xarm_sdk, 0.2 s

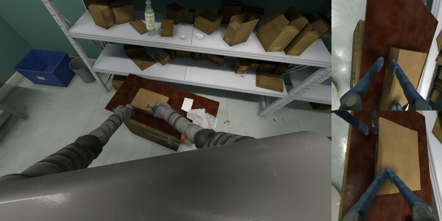R 579 2 515, 52 24 -82, 84 -32 44, 0. L 617 162 484, 52 -11 -85, 74 -44 51, 21. Camera 84 -11 1408, 47 -8 -88, -16 -99 0
right.set_servo_cartesian([579.5, 1.5, 515.4, 151.7, -21.6, 80.0])
right.set_gripper_position(0)
left.set_servo_cartesian([617.1, 162.0, 484.5, 148.8, -8.5, 64.2])
left.set_gripper_position(142)

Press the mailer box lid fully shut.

right.set_servo_cartesian([579.1, 1.4, 511.9, 151.8, -21.6, 79.9])
right.set_gripper_position(3)
left.set_servo_cartesian([617.5, 161.4, 484.3, 148.9, -8.5, 64.2])
left.set_gripper_position(143)
